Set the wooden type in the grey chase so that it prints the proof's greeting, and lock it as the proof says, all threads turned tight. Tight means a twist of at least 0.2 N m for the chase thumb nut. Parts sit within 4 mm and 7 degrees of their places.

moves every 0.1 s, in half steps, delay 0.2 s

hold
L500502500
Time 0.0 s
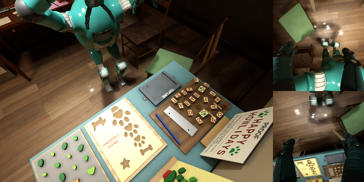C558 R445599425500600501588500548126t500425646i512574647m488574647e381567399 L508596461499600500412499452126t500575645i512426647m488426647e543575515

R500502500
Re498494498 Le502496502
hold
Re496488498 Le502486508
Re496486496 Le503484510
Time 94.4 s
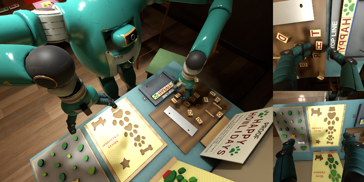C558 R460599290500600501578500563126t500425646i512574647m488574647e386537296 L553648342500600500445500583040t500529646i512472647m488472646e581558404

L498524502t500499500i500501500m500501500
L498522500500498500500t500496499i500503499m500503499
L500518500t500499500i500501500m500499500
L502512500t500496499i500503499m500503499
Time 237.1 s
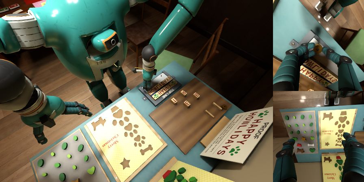C558 R439599283500600501578500563126t500425646i512574647m488574647e365537288 L510655361500600500526500597017t500518645i512483647m488484646e550540387

L500500502500544500500
L500500502500516500500
Lt500493497m500505498
Lt500492497i500507497
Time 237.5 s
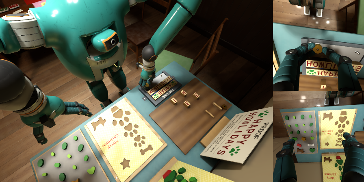C558 R439599283500600501578500563126t500425646i512574647m488574647e365537289 L510655361500600500574500567017t500518646i512483647m488484647e548537385

Lt500494498i500506498m500504499
L500498502500500500500t500498500i500502500m500501500
Lt500501500i500499500m500499500
Lt500502500i500498500m500498500
L500500500500496500500t500504500i500497500m500497500
L498496500500468500500
L498494500500434500500t500502500m500498500e509504510
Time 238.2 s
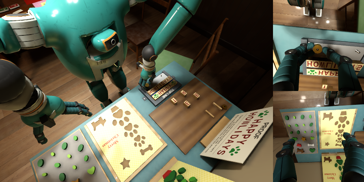C558 R439599283500600501578500563126t500425646i512574647m488574647e365537289 L511655361500600500575500567021t500519646i512480648m488482647e548537385

L500490500502408500500
L500488500502392500500i500500499
L498490500500388500500e513506513
L498490500500388500500e509504512
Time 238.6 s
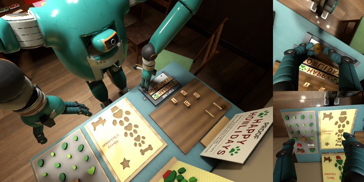C558 R439599283500600500578500563126t500425646i512574647m488574647e365537289 L510653361500600500530500595026t500522646i512479648m488480647e550538387

L498494500500388500500e509508510
L498498498500386500500
L500500498502386500500
L500500498502386500500e508514508
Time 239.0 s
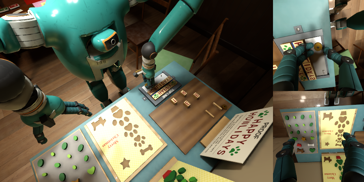C558 R439599283500600501578500563126t500425646i512574647m488574647e365537289 L510652361500600500440500580026t500522646i512479647m488479647e553541391

L500500498500388500500
L500500498500388500500e508512508
L500500500502386500500
L500500498502386500500
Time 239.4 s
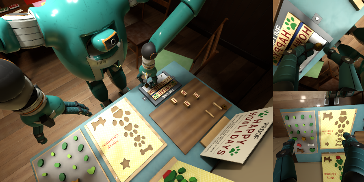C558 R439599283500600501578500563126t500425646i512574647m488574647e365537289 L510652361500600500400500508026t500522646i512479647m488479647e556544393

L500500498500388500500e506514508
L500500498500386498500
L500500498500386500500e506512508
L502502500502386500500
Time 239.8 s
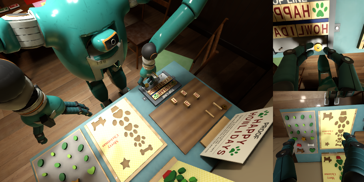C558 R439599283500600500578500563126t500425646i512574647m488574647e365536289 L510651361500600500429500430026t500522646i512479647m488479647e558547394

L502500500502384500500
L502500500500388500500e508512508
L502504500500388500500
L502506500500388500500e506518506
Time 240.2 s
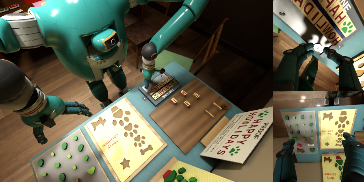C558 R439599283500600501578500563126t500425646i512574647m488574647e365537289 L510652361500600500506500400026t500522646i512479647m488479647e559551396

L502510500500386500500
L500512502502388500500e506524506
L500512502502400500500e504522504
L500508500500418500500t500495500i500504500m500505500e504516506
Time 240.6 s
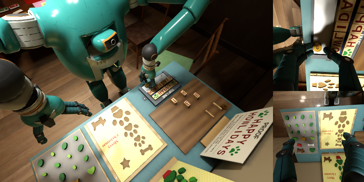C558 R439599283500600500578500563126t500425646i512574647m488574647e365537289 L511654361500600500579500438026t500522646i512479647m488479647e561555398

L500504500500454500500t500494500i500505500m500506500
Li500505500m500506500
L500500500t500499499i500501499m500502499
Lt500490496i500507497m500508497
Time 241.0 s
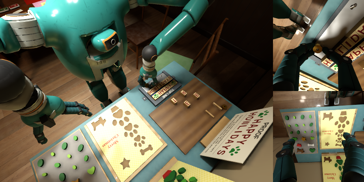C558 R439599283500600501578500563126t500425646i512574647m488574647e365537289 L511655361500600500596500472020t500518646i512481647m488482647e562558398

Lt500482492i500514495m500514494
L500500500500506500500t500477489i500518493m500519492
L500500500500532500500
L500500500500564500500t500478489i500518493
L500500500500592500500t500484493i500514495m500513495e493484490
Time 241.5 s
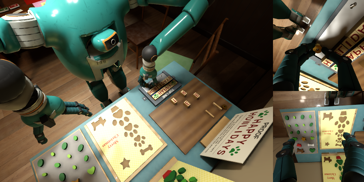C558 R439599283500600501578500563126t500425646i512574647m488574647e365537289 L511655361500600500595500467015t500516645i512483646m488485646e562558398

L500498500498608500500
L500498500498612500500t500481491i500515494m500515494e491478488
L500500500500616500500t500479490i500517493m500516493
L500500500500618500500t500478490i500518493m500517493
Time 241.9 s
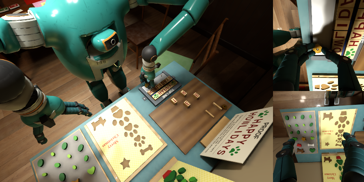C558 R439599283500600501578500563126t500425646i512574647m488574647e365537289 L510655360499600500542500409015t500516645i512483646m488485646e560554396

L500498502498614500500e489478489
L500498502498616500500
L502500502498616500500
L502500500498616500500e487480489
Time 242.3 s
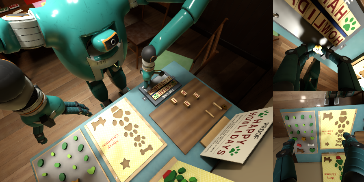C558 R439599283500600501578500563126t500425646i512574647m488574647e365537288 L510655361499600500457500410015t500516645i512483646m488485646e558550393

L502498500498616498500
L502498500498614498500
L502500500500614500500e487480489
L502498500500618500500
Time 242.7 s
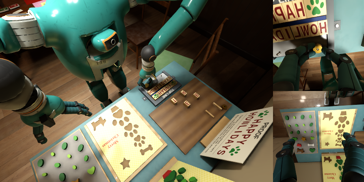C558 R439599283500600500578500563126t500425646i512574647m488574647e365537289 L509655361500600500407500464015t500517645i512483646m488485646e556547391

L502498500498616500500e485478489
L502500500498616500500
L502498498500618500500
L500498498500618502500t500477489m500513494e481478487
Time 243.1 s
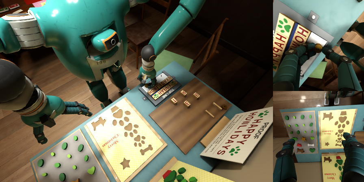C558 R439599283500600501578500563126t500425646i512574647m488574647e365537289 L510655362500600500412500547015t500517645i512483646m488487646e553543389

L500500498498616502500e490488495
L496498496498602502500i500521492m500510496e500502502
L494498496500584500500
L492498496500550502500t500480490i500524490m500506498
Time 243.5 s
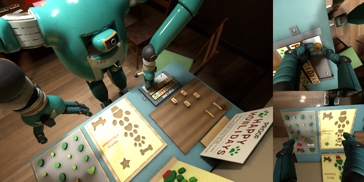C558 R440599283500600500578500563126t500425646i512574647m488574647e365536289 L511655362501600500485500599012t500514645i512480647m488491644e551540388

L490498497498520502500
Li500525489m500501499
hold
Lt500485493i500520493
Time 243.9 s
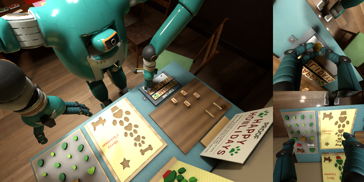C558 R440599283500600501578500563126t500425646i512574647m488574647e365536289 L512655362501600500507500600010t500514644i512480647m488494644e551540387

Lt500495498i500507498m500501500
Lt500501500i500499500m500499500
L490496499500502502500t500502500i500498500m500498500
Lt500503500i500497500m500496500
Lt500504500i500496500m500495500
L488492497t500506500i500495499m500484502
L488480497t500506500i500498499m500480503
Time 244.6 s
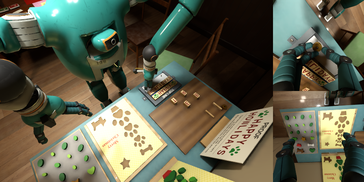C558 R440599283500600501578500563126t500425646i512574647m488574647e365536289 L512655362501600500508500600015t500517645i512477647m488494644e551540387

L490468497t500504501i500502500m500477504
L498464500i500503500m500488502
L500462500m500499501
L500476500m500504500
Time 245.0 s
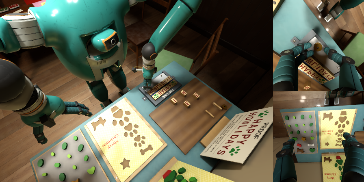C558 R439599283500600501578500563126t500425646i512574647m488574647e365536289 L510651361500600500508500600031t500523645i512474647m488476646e550537389

hold
L500500500
hold
hold
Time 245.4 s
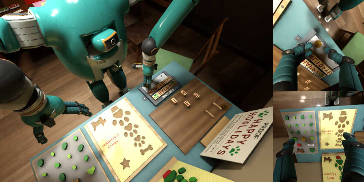C558 R439599283500600501578500563126t500425646i512574647m488574647e365536289 L510646361500600500508500600031t500524646i512476647m488476647e550533391

B502505500
B506512500
B510520499
L506502502500500500500 B513526499
B514529499
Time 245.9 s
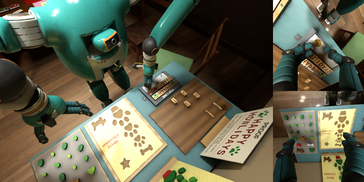C558 R441599283500600501578500563126t500425646i512574647m488574647e368536289 L512646362500600500508500600031t500524646i512476647m488476647e553533392

B515530500
B514530500
B512526499
B509519499
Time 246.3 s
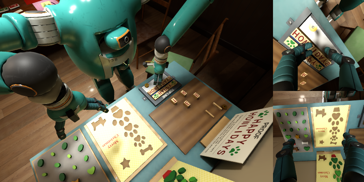C558 R455599287500600501578500563126t500425646i512574647m488574647e381536292 L526646365500600500508500600031t500524646i512476647m488476647e566533394

B506511500
hold
hold
hold
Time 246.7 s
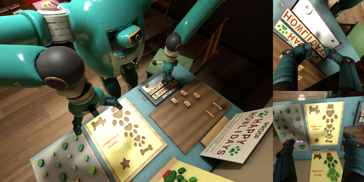C558 R465599289499600500578500563126t500425646i512574647m488574647e390536295 L536646367500600500508500600031t500524646i512476647m488476647e575533397

hold
hold
hold
hold
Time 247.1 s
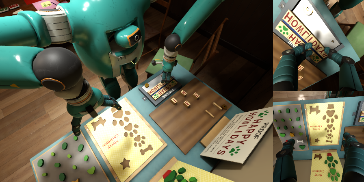C558 R464599289500600500578500563126t500425646i512574647m488574647e390536295 L535646367500600500508500600031t500524646i512476647m488476647e575533397

L510490493500496500500
L527484487500490500500
L553484473500480500500
L578488458500470500500
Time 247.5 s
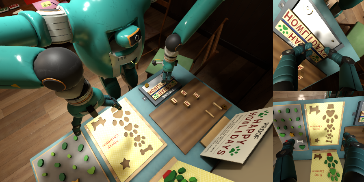C558 R464599289500600501578500563126t500425646i512574647m488574647e390536295 L537645366500600500506500600031t500524646i512476647m488476647e576532399

L595492449500464500500
L607494442500460498500e517516519
L611498440500458498500e512520507
L611500440500456500500e510526497
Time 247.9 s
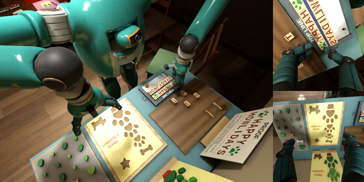C558 R464599289500600501578500563126t500425646i512574647m488574647e390536295 L554642357500600500483500599031t500524646i512476647m488476647e581534405

L611502440500456500500
L611506440500458498500
L611508442500458498500
L609508442500458498500
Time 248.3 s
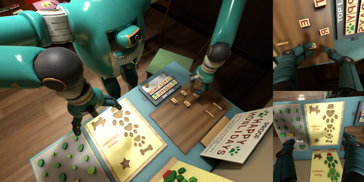C558 R464599289500600501578500563126t500425646i512574647m488574647e390536295 L579642344499600501452499588031t500524646i512476647m488476647e583542403

L599508447500462498500
L590508451498466498500
L576508460498470496500
L559510471500478496500
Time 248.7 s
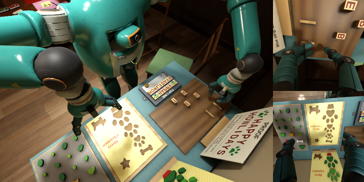C558 R464599289500600500578500563126t500425646i512574647m488574647e390536295 L601644332499600501428498570031t500524646i512476647m488476647e581556394

L535512482500488498500
L516512491
L504510498498498498500
L500506500
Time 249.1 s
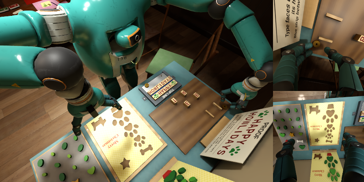C558 R464599289500600500578500563126t500425646i512574647m488574647e390536295 L611646327499600501420499559031t500524646i512476647m488476647e578564388

hold
hold
hold
hold
L502516502
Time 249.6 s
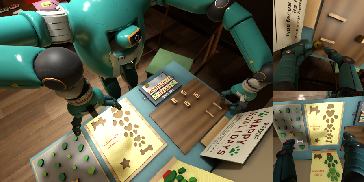C558 R464599289500600501578500563126t500425646i512574647m488574647e390536295 L612647326500600500419500559031t500524646i512476647m488476647e578565388

L502530502
L500538502
L500534500
L502524500
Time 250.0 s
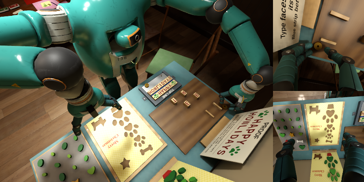C558 R464599289500600501578500563126t500425646i512574647m488574647e390537295 L612653327500600500419500559031t500524646i512476647m488476647e577569388

L500514500t500495500i500504500m500504500
Li500505500m500505500
L500502500t500494500i500505500m500505500
Lt500494500i500505500m500505500
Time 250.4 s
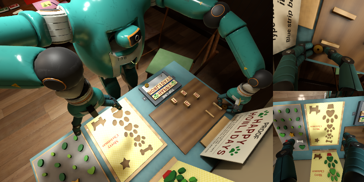C558 R464599289500600500578500563126t500425646i512574647m488574647e390536295 L612656327500600500419500559027t500522646i512478647m488478647e577571387

Lt500494500i500505500m500505500
Lt500499500i500501500m500505500
Lt500497498i500503499m500501499
Lt500493497i500505498m500503498
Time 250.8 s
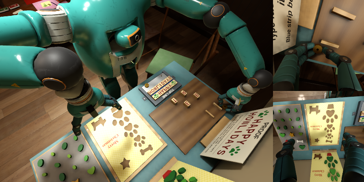C558 R464599289500600501578500563126t500425646i512574647m488574647e390536295 L612656327500600500419500559019t500518646i512481647m488483647e577572387

Lt500490496i500507497m500505497
L500500500t500490497i500507498m500506498
L500490500
L500478500t500491497
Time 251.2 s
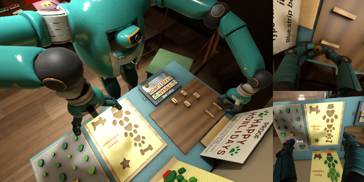C558 R464599289500600501578500563126t500425646i512574647m488574647e390536295 L612656327500600500419500559017t500517645i512482647m488483646e577572387

L500464500i500508497
L498460500500498500500e502466502
L494468504500490500500e504464506
L485478511500476500500
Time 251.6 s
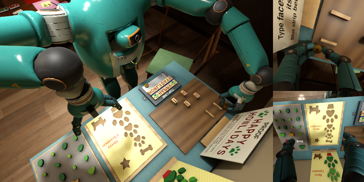C558 R464599289500600500578500563126t500425646i512574647m488574647e390536295 L612650327500600500419500558017t500516646i512482647m488483646e578566388

L467486522502454502500
L454486532500430500500
L442488541500414500500
L436490545500404500500e499426524
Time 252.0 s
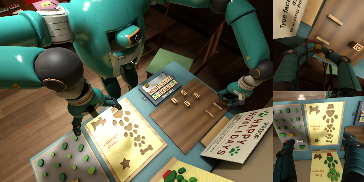C558 R464599289500600501578500563126t500425646i512574647m488574647e390536295 L605646331500600500404500528017t500516646i512482646m488483646e580555393

L432492546500400500500e487424515
L430492548500396500500e480428509
L428494548500394502500e474432501
L429498550502394502500
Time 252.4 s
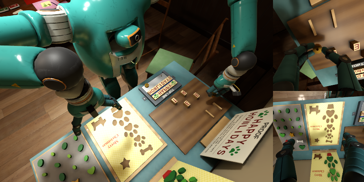C558 R464599289500600500578500563126t500425646i512574647m488574647e390536295 L591644341501600499410500456017t500516646i512482646m488483646e578539397

L434498547502400502500
L438494543500404500500e476458503
L438498541502408500500e491472513
L440500539500412500500e497480514
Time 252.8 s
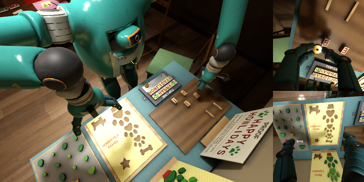C558 R464599289500600501578500563126t500425646i512574647m488574647e390536295 L576644351500600500465500406017t500516646i512482646m488483646e572527397

L442504541502412500500e496484508
L444498537500414500500e492480508
L444500537500416502500e492486504
L446500537500418502500e492488502
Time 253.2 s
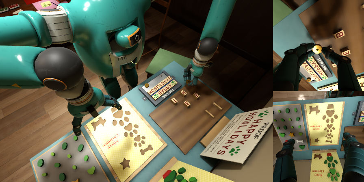C558 R464599289500600501578500563126t500425646i512574647m488574647e390537295 L565644359500600500521500402017t500516646i512482646m488483646e571523398

L448504537502420500500e492492496
L450504535502422500500e490492493
L448502533500422500500e487492491
L450504535502426502500e496500494
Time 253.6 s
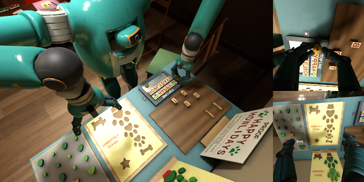C558 R464599289500600500578500563126t500425646i512574647m488574647e390536295 L552644368500600500577500437017t500516646i512482646m488483646e568520398

L452502535502426502500e518518509
L448504537502422500500e547542526
L446506537500418500500e566566535
L459500526498434500500e554560533
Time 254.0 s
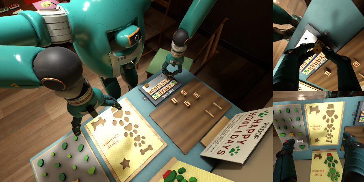C558 R464599289500600501578500563126t500425646i512574647m488574647e390537295 L541645376500600501599500487017t500516646i512482646m488483646e572524399

L477504517500460500500e533544516
L482504507500480500500e527544515
L476506505500486504500e548590536
L488502505500484502500e565628565
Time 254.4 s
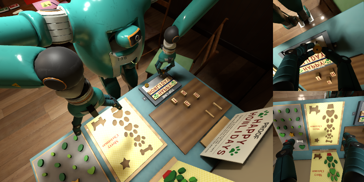C558 R464599289500600500578500563126t500425646i512574647m488574647e390537295 L535646380500600500598500520017t500516646i512482646m488483646e579532403

L504506506500488498500e547606556
L508508504
L500508500e505524510
Le504522506
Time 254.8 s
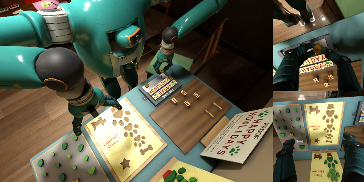C558 R465598289500600500578500563126t500425646i512574647m488574647e390536295 L534647381500600500596500529017t500516646i512482646m488483646e590555414

hold
hold
hold
hold
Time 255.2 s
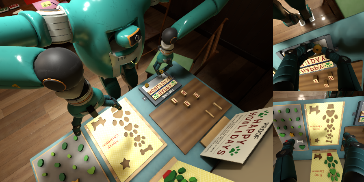C558 R464599289500600501578500563126t500425646i512574647m488574647e390536295 L533648381500600500596500529017t500516646i512482646m488483646e591557415

L502506496500498500500
L504514496
L502514498
L500512498
L500508498
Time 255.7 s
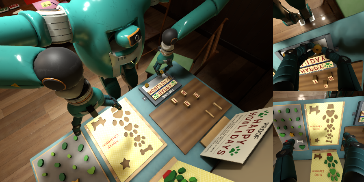C558 R464599289500600501578500563126t500425646i512574647m488574647e390536295 L534650380500600500596500530017t500516646i512482646m488483646e591559414

L500504500
hold
hold
hold
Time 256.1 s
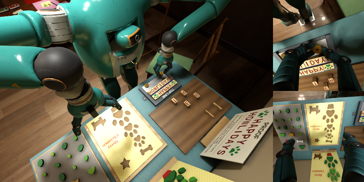C558 R464599289500600501578500563126t500425646i512574647m488574647e390536295 L534651380500600500596500530017t500516646i512482646m488483646e591560414

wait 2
L502502500
L502506502
L502506502
L500504500
L500504500
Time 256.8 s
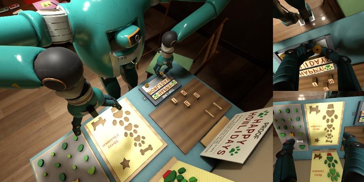C558 R464599289500600501578500563126t500425646i512574647m488574647e390536295 L534652380500600500596500530017t500516646i512482646m488483646e591561414

L500506500
L500506500
L500506500
hold
